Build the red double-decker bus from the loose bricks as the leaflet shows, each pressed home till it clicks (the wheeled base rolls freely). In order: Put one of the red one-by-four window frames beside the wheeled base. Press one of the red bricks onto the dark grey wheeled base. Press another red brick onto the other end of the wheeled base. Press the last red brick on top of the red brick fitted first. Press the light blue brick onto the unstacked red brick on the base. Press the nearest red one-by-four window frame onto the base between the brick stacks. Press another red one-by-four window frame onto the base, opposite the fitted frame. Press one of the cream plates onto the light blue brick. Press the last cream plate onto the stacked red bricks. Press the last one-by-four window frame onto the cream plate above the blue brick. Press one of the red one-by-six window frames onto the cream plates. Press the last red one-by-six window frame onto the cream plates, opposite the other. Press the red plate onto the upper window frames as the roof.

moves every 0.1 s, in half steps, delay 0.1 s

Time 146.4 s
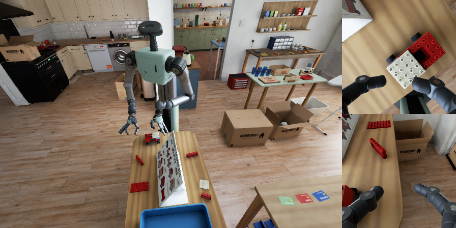C537 R410740497504556418400497493046t500467644i523602629m500531646r477602629e383688630 L466735499484597479416498555035t500527629i523397629m500475630r477398629e543691568

B499515496
hold
hold
hold
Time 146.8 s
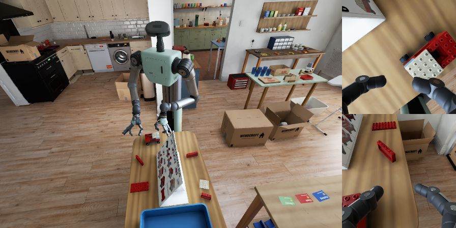C537 R417740494503557418400497494046t500467644i523602629m500531646r477602629e391688627 L472736496483597480417497556035t500527629i523397629m500475630r477398629e551691563

hold
hold
hold
hold
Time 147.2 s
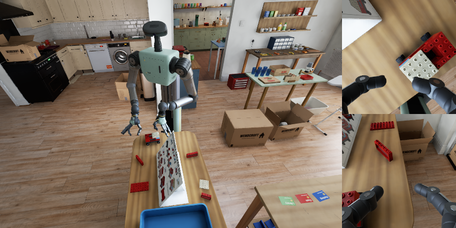C537 R415740495503557418400497494046t500467644i523602629m500531646r477602629e390688628 L471736497484597480417498556035t500527629i523397629m500475630r477398629e550691564

hold
hold
R496480501500492500500
R494462497500482500500
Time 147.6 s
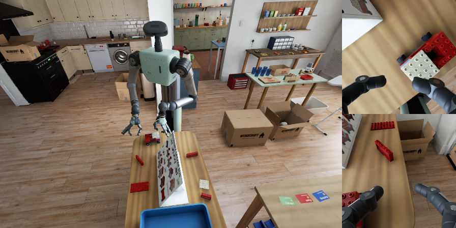C537 R415740495504557418400497493046t500467644i523602629m500531646r477602629e390688628 L471736496484597480417498556035t500527629i523397629m500475630r477398629e550691564

R485454493498472500500
R476456489498466500500
R464466485500464498500
R458476484502464498500
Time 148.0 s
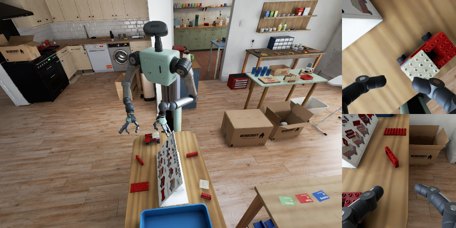C537 R412730493521556420404497473047t500467644i523602629m500531646r477602629e378683625 L471736496484597480417498556035t500527629i523397629m500475630r477398629e550691564

R456482483502462498500
R455486481500462500500
R449490480500464500500
R449492480502466500500
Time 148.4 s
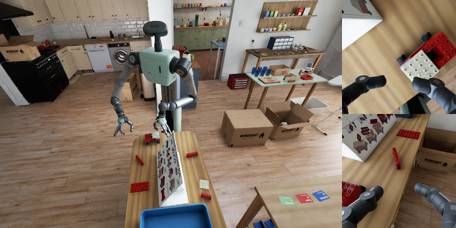C537 R402727489542557429415497448047t500467644i523602629m500531646r477602629e365675616 L471736496484597480417498556035t500527629i523397629m500475630r477398629e550691564

R453496481502474498500
R463500483500482498500
R481502492
hold
